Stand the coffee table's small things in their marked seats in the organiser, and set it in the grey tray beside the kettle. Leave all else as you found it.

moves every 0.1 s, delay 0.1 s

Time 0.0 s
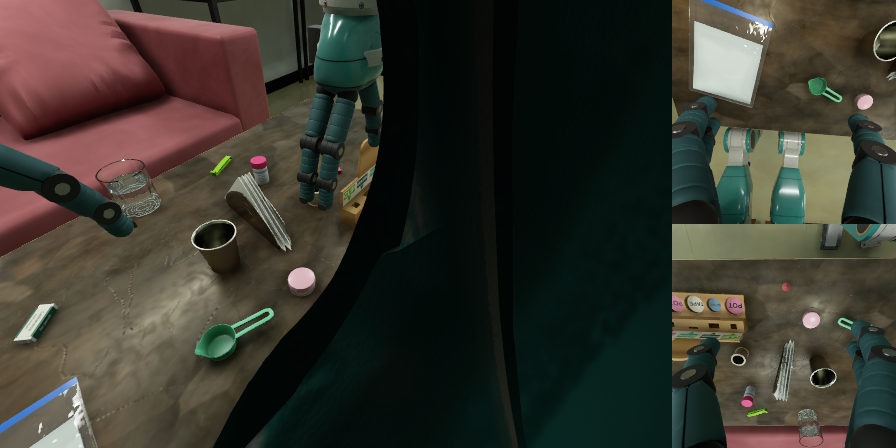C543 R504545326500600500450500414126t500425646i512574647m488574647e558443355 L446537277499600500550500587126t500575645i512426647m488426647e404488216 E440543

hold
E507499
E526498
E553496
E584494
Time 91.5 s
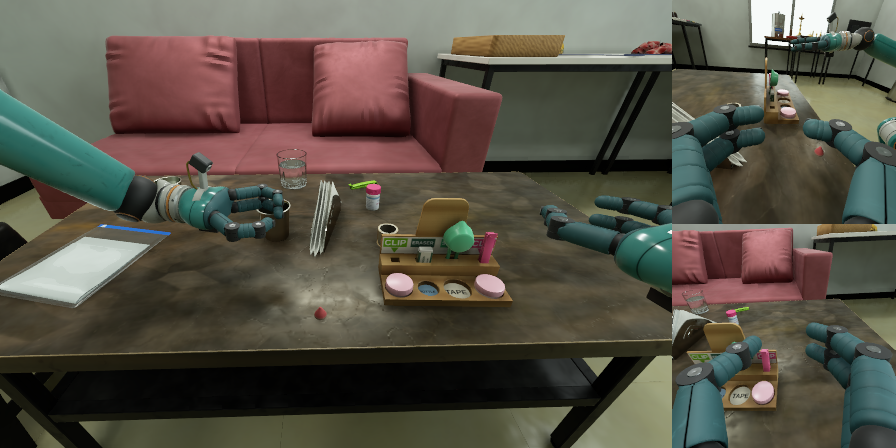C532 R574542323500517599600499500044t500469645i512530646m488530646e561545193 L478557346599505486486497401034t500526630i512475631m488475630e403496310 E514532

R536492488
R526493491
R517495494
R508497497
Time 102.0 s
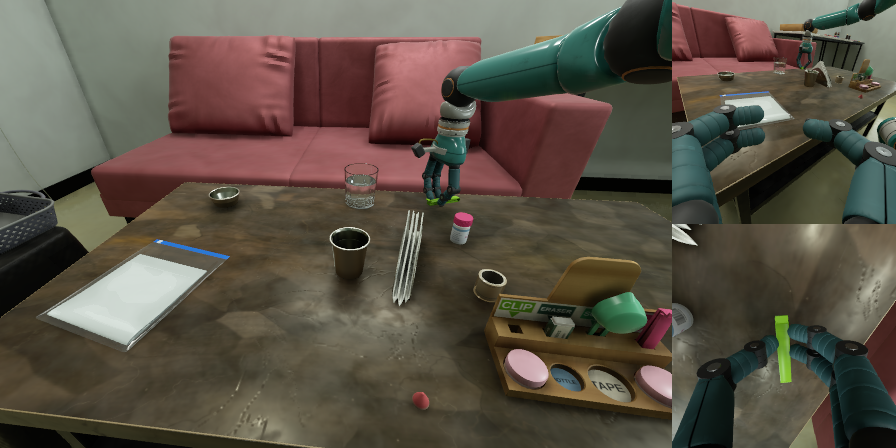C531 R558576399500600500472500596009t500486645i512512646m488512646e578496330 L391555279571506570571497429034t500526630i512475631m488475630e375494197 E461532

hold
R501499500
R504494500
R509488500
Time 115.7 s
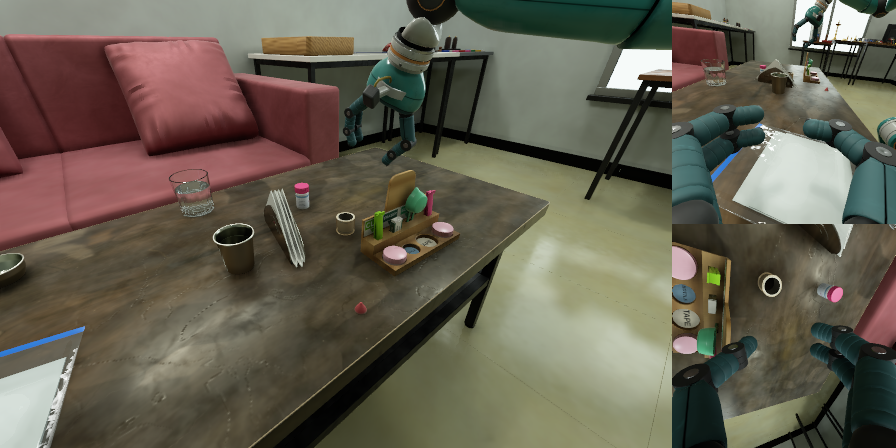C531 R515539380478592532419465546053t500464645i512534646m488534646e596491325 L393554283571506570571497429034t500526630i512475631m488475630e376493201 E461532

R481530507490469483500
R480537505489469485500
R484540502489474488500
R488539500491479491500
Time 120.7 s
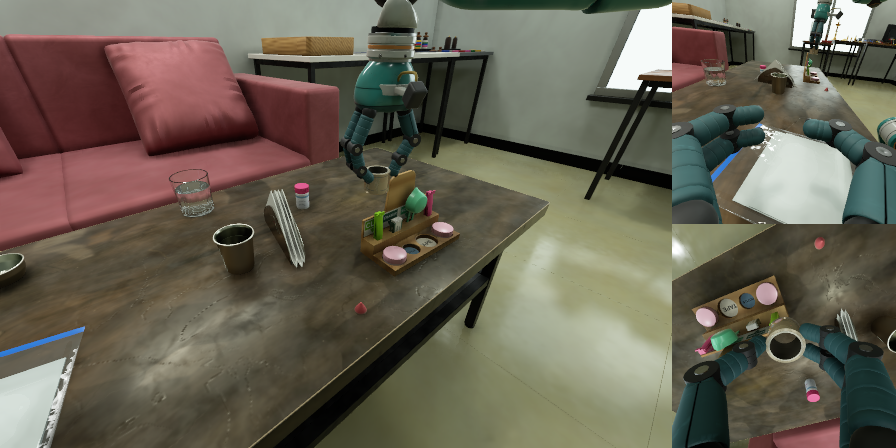C531 R519540356499600501407499463032t500475645i512523646m488525647e589481334 L393554283571505570571497429034t500526630i512475631m488475630e377493201 E461532

R543514502499488500500t500506498i500496499m500494498
R543525513500488500500
R539534520500490500500
R531538521500492500500m500494499
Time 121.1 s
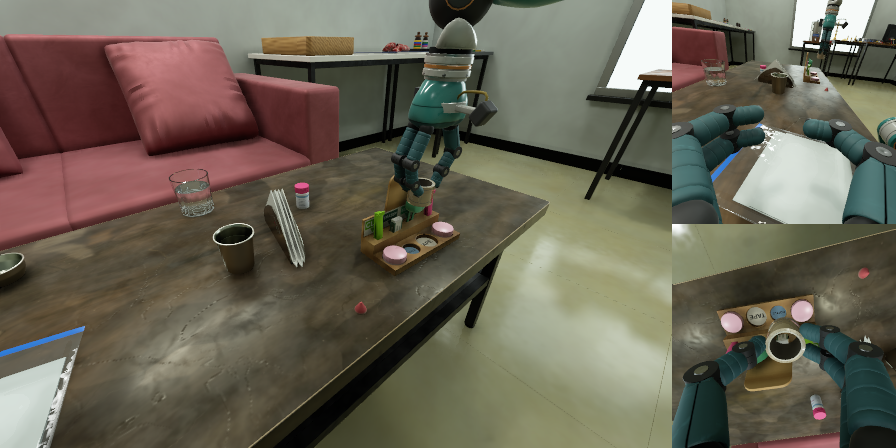C531 R537547358498600500415498448033t500474645i512523646m488525646e602466326 L393554283571505570571497429034t500526630i512475631m488475630e376493201 E461532

R522539519501494500500
R512534514501496500500t500508498m500493499
R505525508501497500500i500495498m500492498
R502517504m500493498
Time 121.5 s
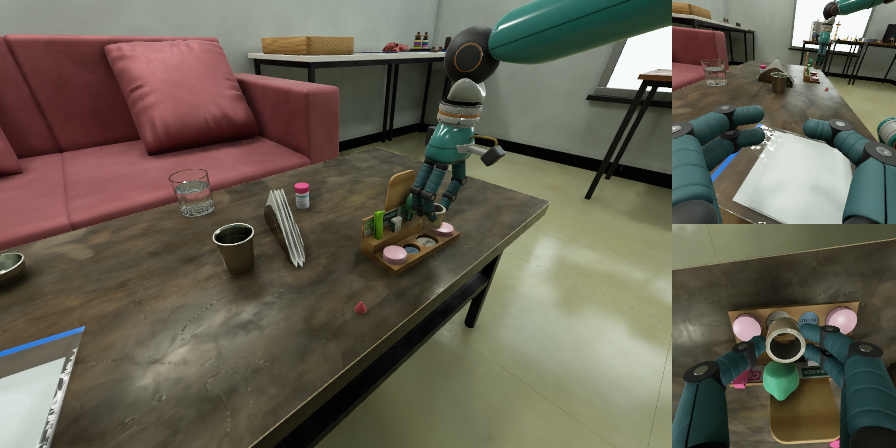C531 R545563365497600500419498441033t500475645i512523646m488526647e603475324 L393554283571506570571497429034t500526630i512475631m488475630e376493201 E461532

Rt500506499i500496499m500494499
R500502500
Ri500497500
R500500500
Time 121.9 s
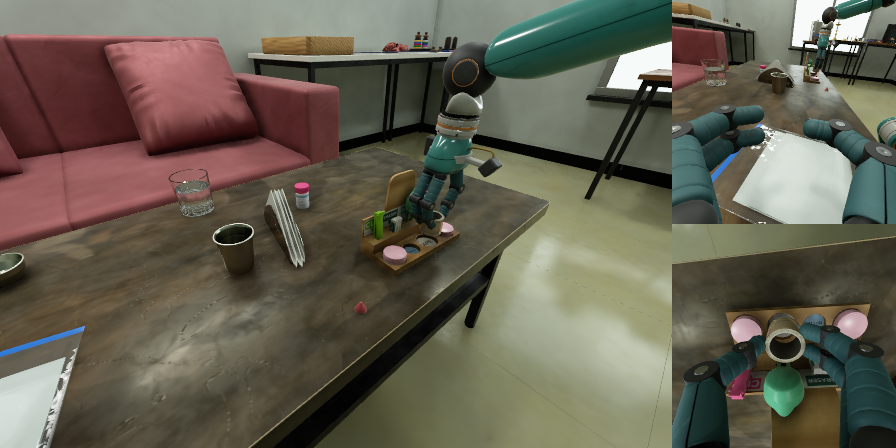C531 R546566366497600501420498440033t500474646i512523646m488525647e602479324 L393554283571506570571497429034t500526630i512475631m488475630e376493201 E461532

R500502501
R501507502
R502512502
R500512502
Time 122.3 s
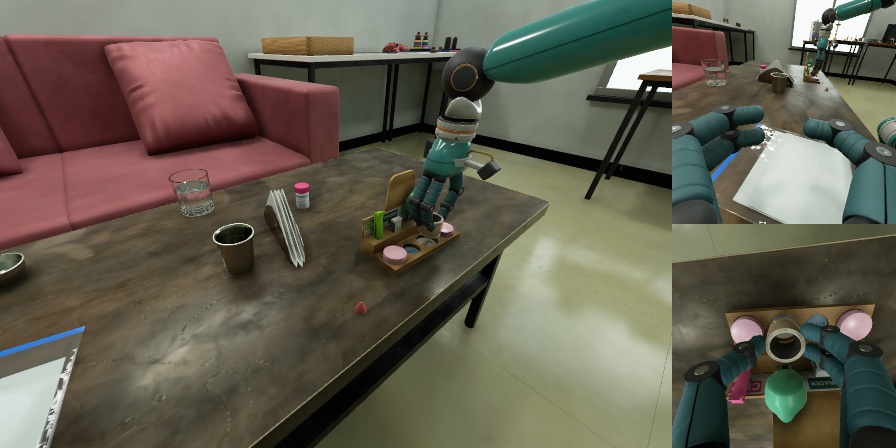C531 R546568367497600501420499440033t500474646i512523647m488526647e602480324 L393554283571506570571497429034t500526630i512475631m488475630e376493201 E461532

R499509502
R499506502
R499504501
R499503501
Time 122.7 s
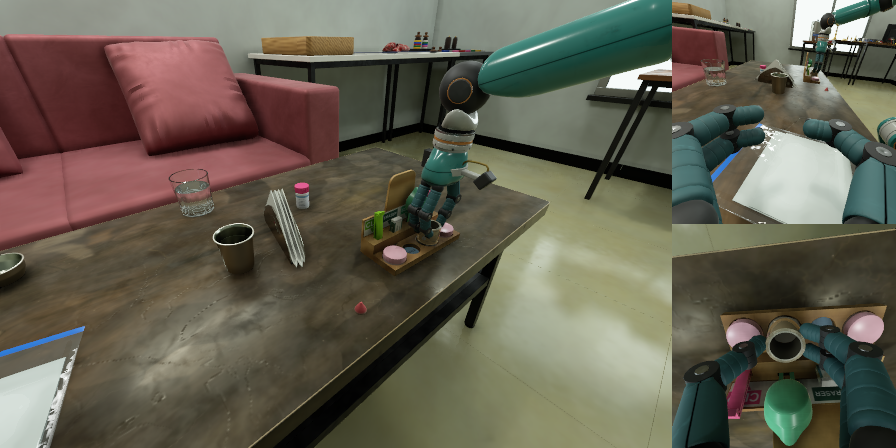C531 R546572367497600501420498440033t500474646i512523647m488526647e601484324 L393554283571506570571497429034t500526630i512475631m488475630e376493201 E461532

R499504501
R500504501
R500504500
hold
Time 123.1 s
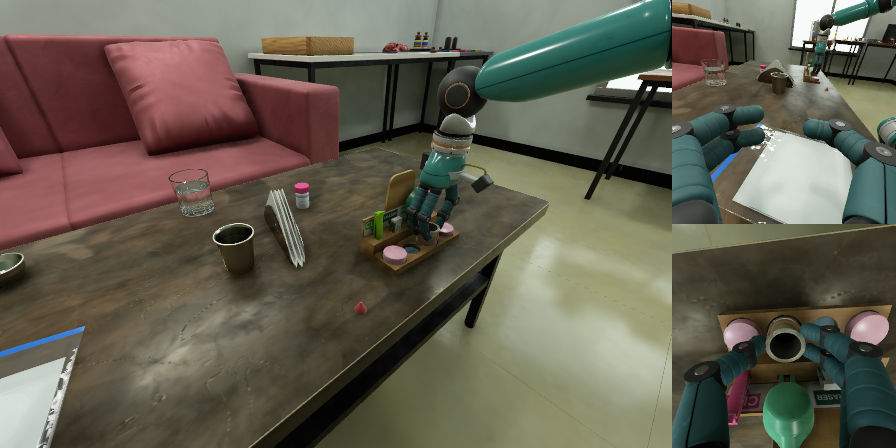C531 R545573368497600501420498440033t500474646i512523647m488526647e600485324 L393554283571506570571497429034t500526630i512475631m488475630e376493201 E461532

hold
hold
Rt500504499i500498499m500496499
Rt500501500i500499500m500499500
Rt500499500i500501500m500501500
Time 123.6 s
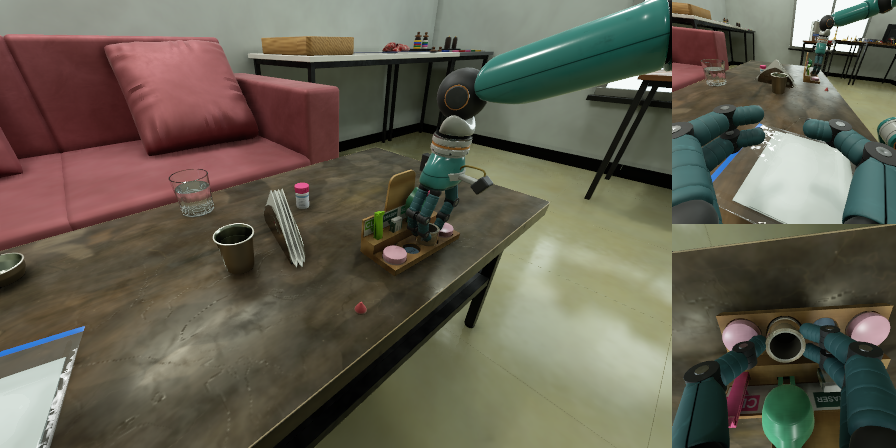C531 R545574368497600501420498440033t500474646i512523647m488526647e600486324 L393554283571506570571497429034t500526630i512475631m488475630e376493201 E461532

Rt500497500i500503500m500503500
Rt500496500i500504500m500504500
hold
Ri500503500m500501500
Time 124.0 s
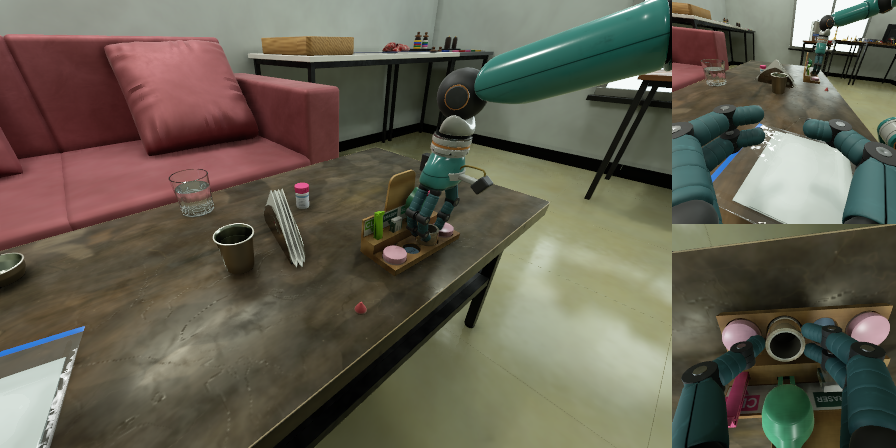C531 R545574368497600501420498440038t500472646i512526647m488528647e600486324 L393554283571506570571497429034t500526630i512475631m488475630e376493201 E461532

hold
R500497500
R501490499
R502482498
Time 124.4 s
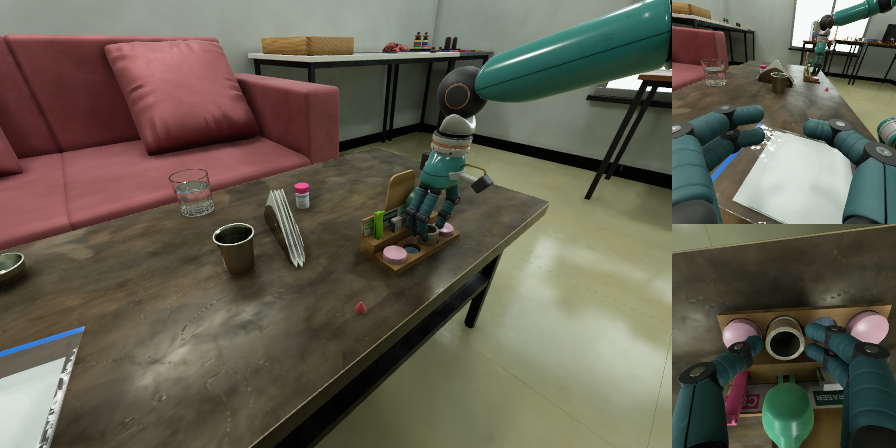C531 R545573368497600501420498440042t500470646i512529647m488530647e600485324 L393554283571506570571497429034t500526630i512475631m488475630e376493201 E461532

R503477497
R503477496
R503482495
R502487496
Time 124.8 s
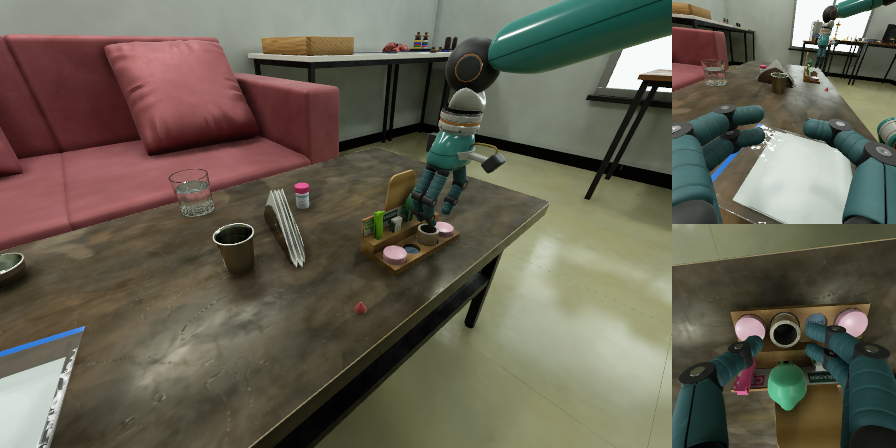C531 R547563366497600501420499440042t500470646i512529647m488530647e603477324 L393554283571505570571497429034t500526630i512475631m488475630e376493201 E461532

R501494498
hold
hold
R497491501t500498500i500502500m500501500
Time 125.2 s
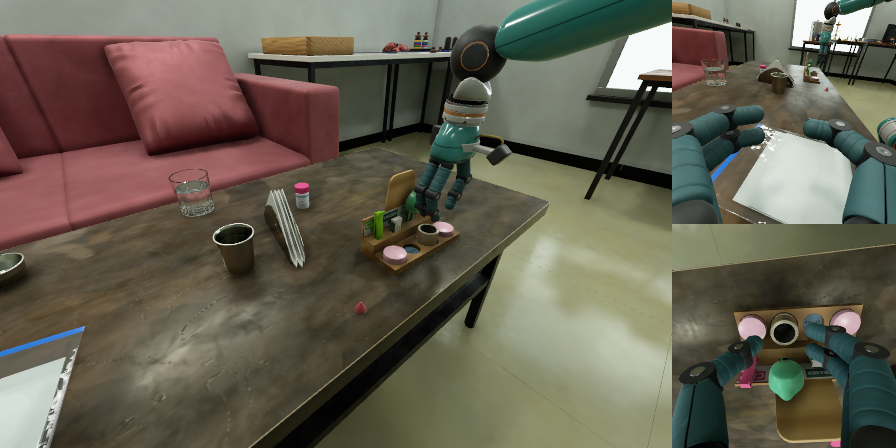C531 R547561365497600501420498440042t500470646i512529647m488530647e604473323 L393554283571506570571497429034t500526630i512475631m488475630e376493201 E461532

R492479502t500497500i500503500m500502500
R484469503501500500500
R476464504501500501500
R465462507502500501500
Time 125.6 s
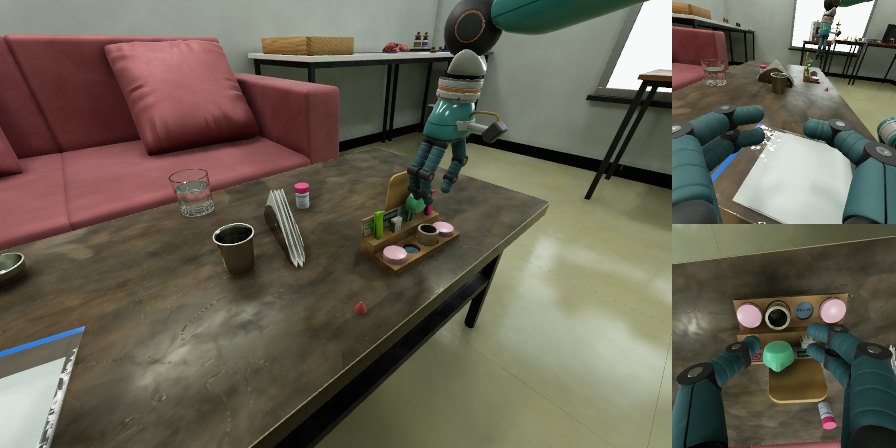C531 R542551366497600502420499440047t500467646i512531647m488531647e603469325 L393554283571505570571497429034t500526630i512475631m488475630e376493201 E461532

R458464509502500501500e480505517
R454471513502500502500e474528518
R451478517502500502500e467535520
R449485522503500502500e459529522
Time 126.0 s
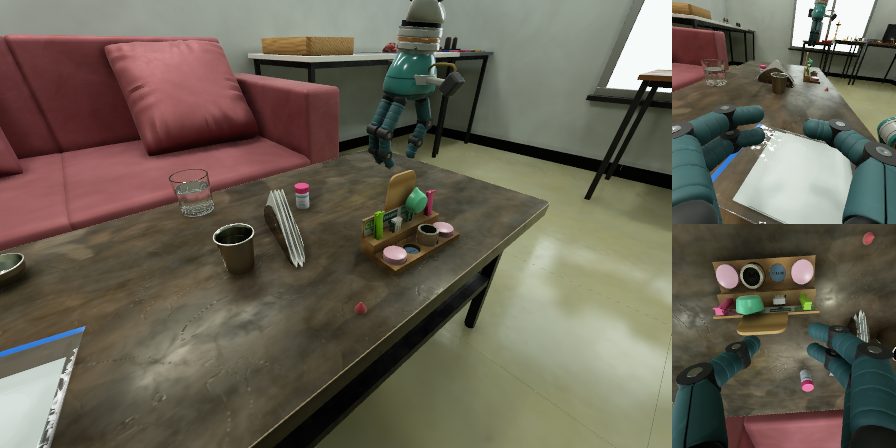C531 R524537371495600505420499440047t500467646i512531647m488531647e594472332 L393554283571506570571497429034t500526630i512475631m488475630e376493201 E461532

R448491527503500502500e452525522
R450499531503500502500
R453506535504500503500
R458514538504500503500
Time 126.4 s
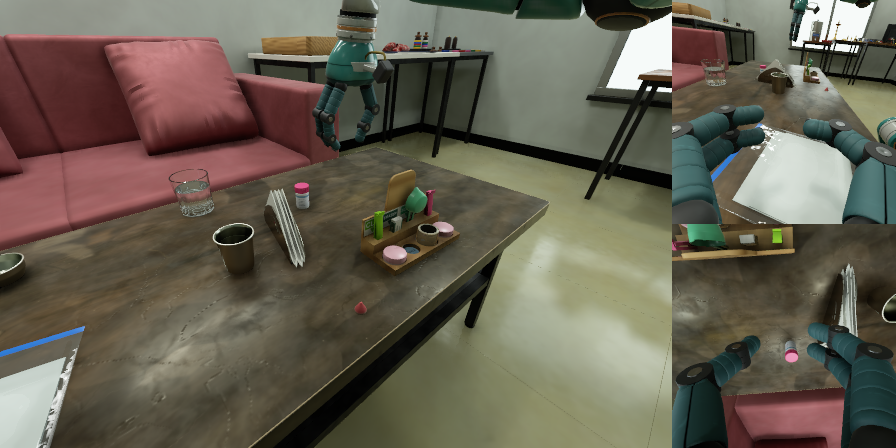C531 R502535383492599509420499440047t500467646i512532647m488531647e574484341 L393554283571506570571497429034t500526630i512475631m488475630e376493201 E461532

R463521539504500502500
R468530538503500502500
R473536536503500502500
R480538530503500502500
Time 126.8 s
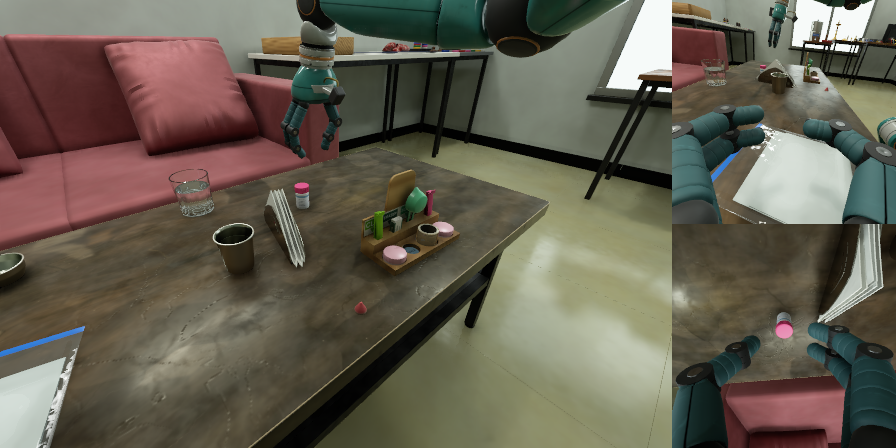C531 R486545400490599512420499440047t500467646i512532647m488531647e552490345 L393554283571506570571497429034t500526630i512475631m488475630e376493201 E461532

R487536522503500501500
R493529514503500501500
R496522508
R498512504
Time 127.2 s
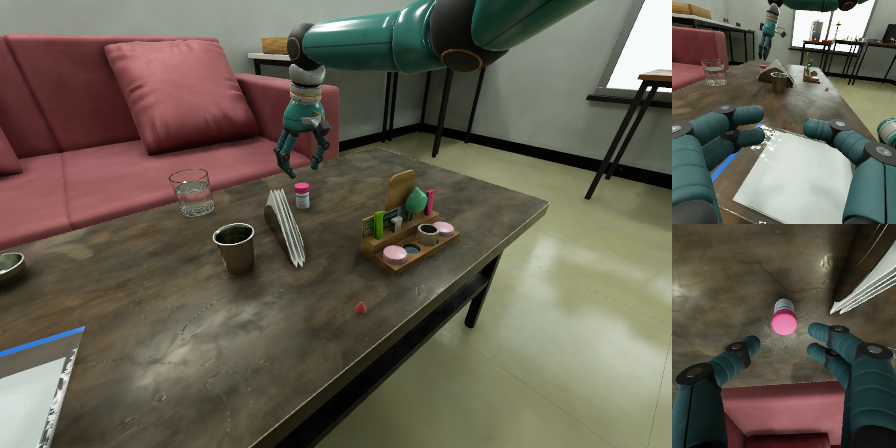C531 R480559408488598515420500440047t500467646i512532647m488531647e537494343 L393554283571506570571497429034t500526630i512475631m488475630e376493201 E461532

hold
hold
hold
R500508501t500501500i500499500m500499500
R500516501t500502500
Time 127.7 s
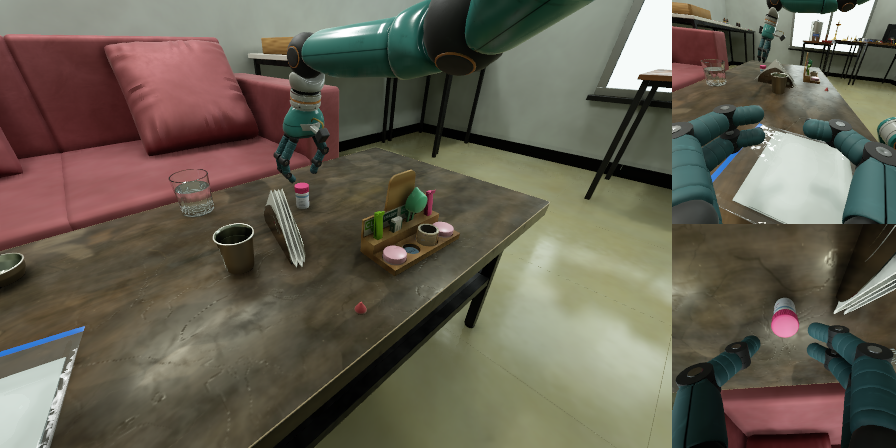C531 R480561409488598516420500440047t500467646i512532647m488531647e535494343 L393554283571506570571497429034t500526630i512475631m488475630e376493201 E461532

R500518500
R500515500i500499500
R500512499
R500510500
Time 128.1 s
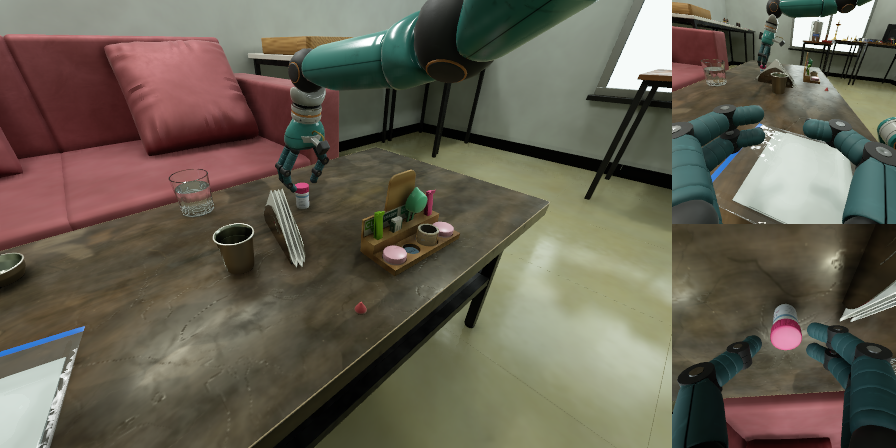C531 R480568409488598516420500440045t500469646i512531647m488531647e532496342 L393554283571506570571497429034t500526630i512475631m488475630e376493201 E461532

hold
hold
R500500500
Rt500506500i500495500m500494500
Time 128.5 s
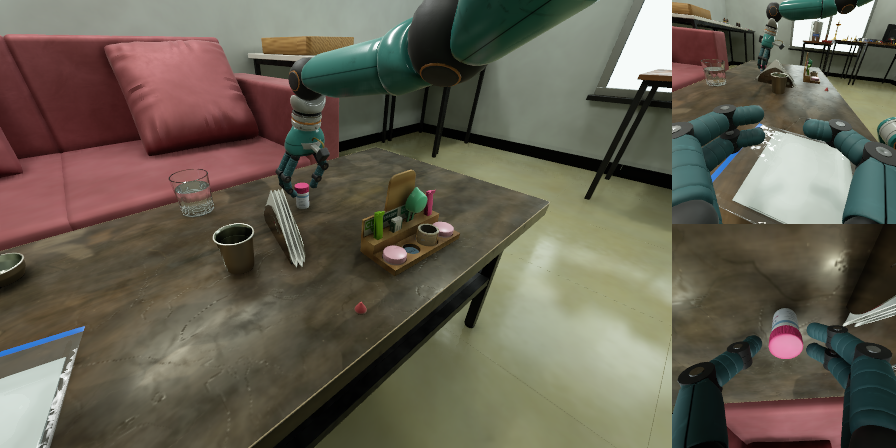C531 R480570409488598516420500440045t500469646i512530647m488531647e531497341 L393554283571506570571497429034t500526630i512475631m488475630e376493201 E461532

hold
Rt500506500i500495500m500494500
Rt500506500i500495500m500494500
Rt500506500i500495500m500494500
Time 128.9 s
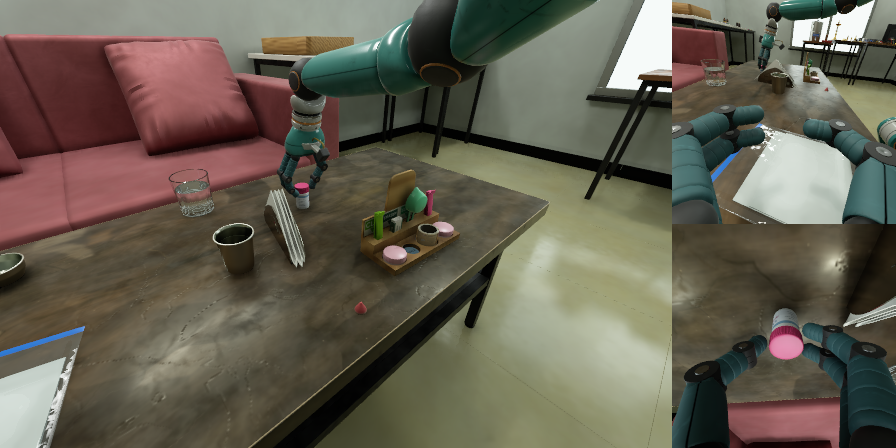C531 R480570409488598516420500440033t500475646i512526647m488525647e531497341 L393554283571506570571497429034t500526630i512475631m488475630e376493201 E461532

Rt500506500i500495500m500494500
Rt500501500i500495500m500499500
Rt500502499i500499500m500497499
Rt500506498i500497499m500495498
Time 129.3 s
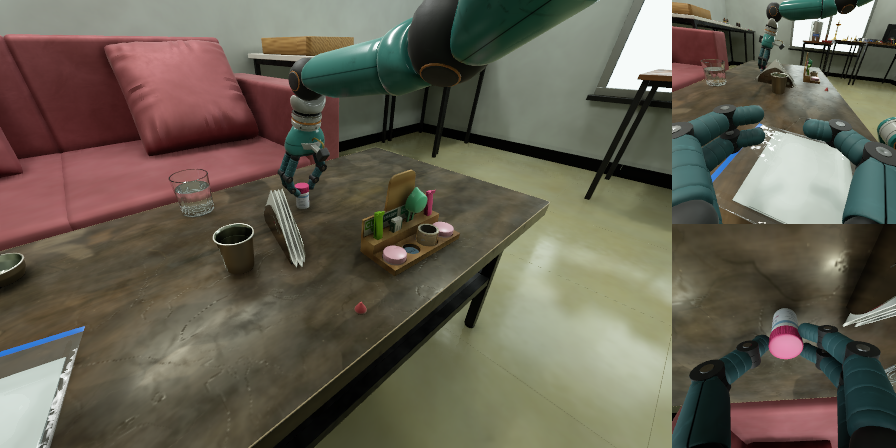C531 R480570409488598516420500440028t500477647i512522647m488523648e531497341 L393554283571506570571497429034t500526630i512475631m488475630e376493201 E461532

Rt500510496i500495498m500492497
Rt500512496i500493498m500491497
hold
R500496500t500510497
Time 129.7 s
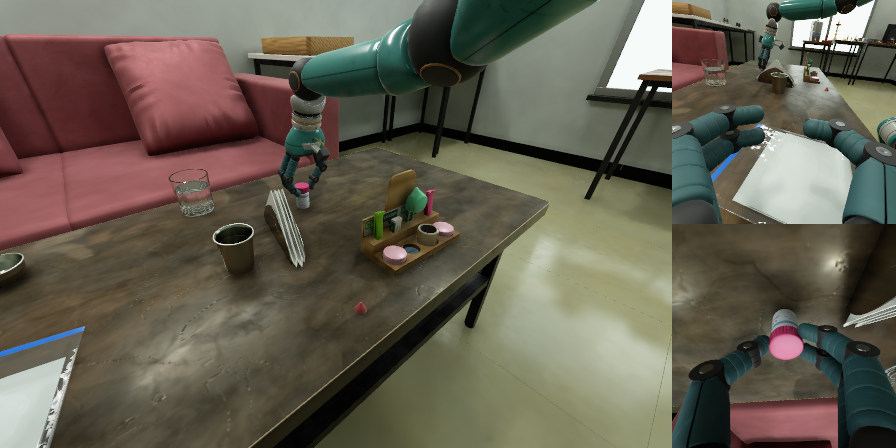C531 R480570409488598516420500440025t500479646i512521647m488522647e531497341 L393554283571506570571497429034t500526630i512475631m488475630e376493201 E461532

R499489499
R499485499
R500486500
R500490500
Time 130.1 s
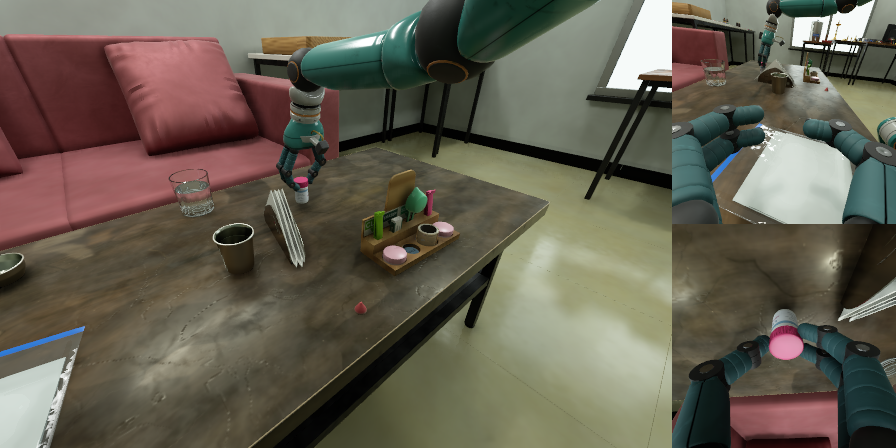C531 R480566408488598516420500440025t500479646i512521647m488522647e533496342 L393554283571506570571497429034t500526630i512475631m488475630e376493201 E461532

hold
hold
hold
R501489496
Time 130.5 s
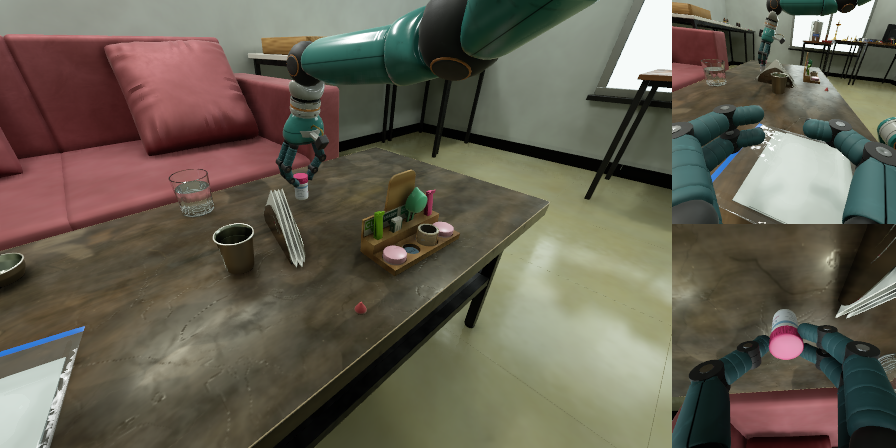C531 R480564408488598516420500440025t500479646i512521647m488522647e534496342 L393554283571506570571497429034t500526630i512475631m488475630e376493201 E461532

R502477491
R504466483
R505461473
R508459463
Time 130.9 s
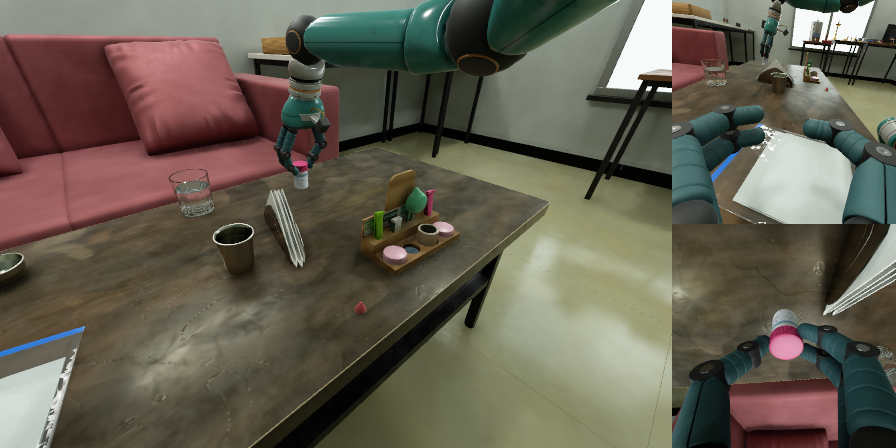C531 R481553403488598516420500440025t500479646i512521647m488522647e542495343 L393554283571505570571497429034t500526630i512475631m488475630e376493201 E461532

R511461456e539490500
R516466450e541489498
R521472448e542489495
R528480449
